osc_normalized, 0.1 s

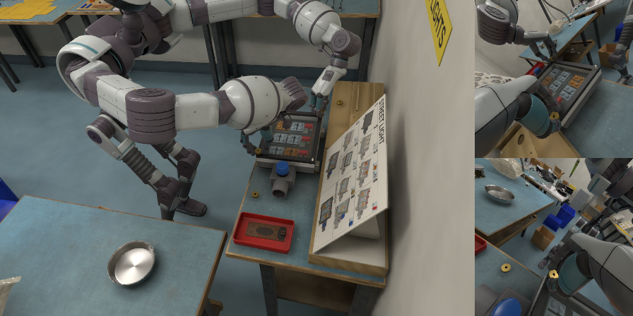R 628 -119 919, 1 -1 -100, -98 -19 0, 15, tips 21 39 152, 33 74 154, 9 75 154. L 784 158 919, 1 -1 -100, 28 96 -1, 15, tips 22 -40 153, 33 -75 155, 9 -75 154. Base. Camera 995 -906 1769, -35 61 -71, 91 39 -12

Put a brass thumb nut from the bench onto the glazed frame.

[0.000, 0.000, 0.000, -0.003, 0.002, -0.283, 1.00, 0.000, 0.000, 0.000, 0.000, 0.000, 0.000, 0.000, 0.000, 0.000, 0.000, 0.000, 0.000, -0.005, -0.001, -0.319, 1.00, 0.000, 0.000, 0.000, 0.000, 0.000, 0.000, 0.000, 0.000, 0.000, 0.000, 0.000, 0.000]
